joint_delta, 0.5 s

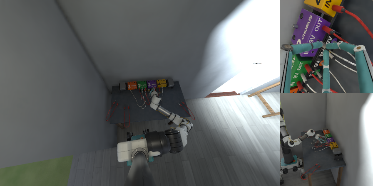R joints 14 43 -45 109 -5 -61 -113, 632 -278 103, 76 -11 -64, -64 10 -76, 10, tips 0 -18 200, 7 1 196, -8 4 197. Torso joints 481. Base. Camera 40 -19 1188, 47 -7 -88, -15 -99 0

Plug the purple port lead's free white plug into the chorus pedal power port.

R513496499488508503494490t500500500i490499496m509499497 B500500500
